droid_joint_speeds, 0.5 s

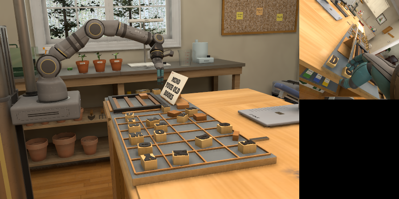R joints -2 47 5 63 -38 86 117, 562 -62 71, -1 0 -100, -23 -97 0, 38, tips 13 14 104, 18 65 105, 3 65 105. Torso joints 533. Base. Camera 222 -1319 297, 21 95 -23, 97 -23 -4

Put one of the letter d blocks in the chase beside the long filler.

[0.07, 0.11, 0.00, -0.17, -0.06, -0.16, -0.31, 0.53, 0.000, 0.000, 0.000, 0.000, 0.000, 0.000, 0.000, 0.000, 0.000, 0.000, 0.000, 0.000, 0.000]
